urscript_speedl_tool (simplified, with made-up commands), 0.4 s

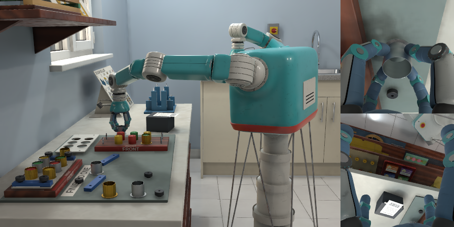R 326 200 1902, 0 100 0, -53 0 -85, 126, tips 0 -73 123, 72 0 123, 0 72 123, -72 0 123. L -227 402 1671, 0 100 0, -67 0 74, 32, tips 0 22 123, 22 0 122, 0 -23 122, -23 0 122. Base. Camera 457, 0 20 98, 100 2 0

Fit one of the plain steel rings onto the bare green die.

right: speedl(in_tool([0.000, 0.000, 0.000, 0.00, 0.00, 0.00]), a=5)
right: rq_move(0)
right: set_thumb([0.000, 0.000, 0.000])
right: set_index([0.000, 0.000, 0.000])
right: set_middle([0.000, 0.000, 0.000])
right: set_ring([0.000, 0.000, 0.000])
left: speedl(in_tool([0.016, -0.150, -0.104, 0.00, 0.00, 0.00]), a=5)
left: rq_move(221)
left: set_thumb([0.000, 0.000, 0.000])
left: set_index([0.000, 0.000, 0.000])
left: set_middle([0.000, 0.003, 0.000])
left: set_ring([0.000, 0.000, 0.000])
set_base([0.000, 0.000, 0.000])
